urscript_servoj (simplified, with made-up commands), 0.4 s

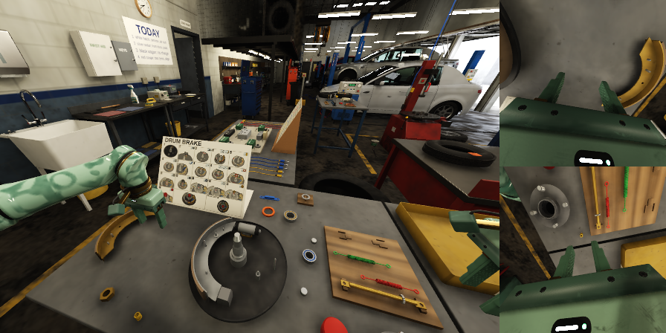R joints 134 70 -120 124 -112 107 -74, 383 -327 1065, 0 -1 -100, 100 0 0, 32. L joints 73 74 -66 107 -133 113 -6, 431 409 979, 0 0 -100, 0 100 0, 66. Torso joints 334. Base. Head 14 31. Camera 155 22 1394, 83 21 -51, 25 -97 0
right: servoj([2.3402, 1.2281, -2.1003, 2.1624, -1.9516, 1.8628, -1.2867])
right: rq_move(180)
left: servoj([1.2691, 1.2957, -1.1497, 1.8717, -2.3205, 1.9698, -0.1002])
left: rq_move(103)
set_torso([0.334])
set_base([0.000, 0.000, 0.0000])
set_head([0.2507, 0.5340])

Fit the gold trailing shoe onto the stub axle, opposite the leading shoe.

right: servoj([2.3402, 1.2272, -2.1005, 2.1622, -1.9520, 1.8633, -1.2864])
left: servoj([1.2283, 1.3711, -1.1520, 1.5852, -2.2528, 1.8543, -0.3941])
set_base([0.000, 0.000, 0.0001])
